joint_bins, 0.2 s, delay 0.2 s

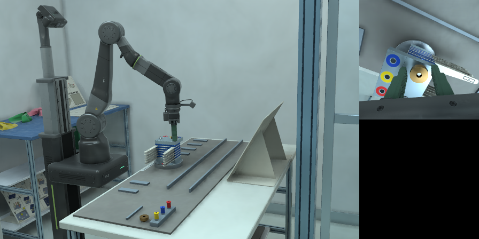R joints -19 24 101 0 56 170, 457 64 143, -1 -1 -100, 47 -88 0, 40. Torso joints 468. Base. Camera 1189 -1470 585, -41 89 -21, 91 41 -4

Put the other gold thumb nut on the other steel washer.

140 122 119 128 143 94 106 128 128 128 128
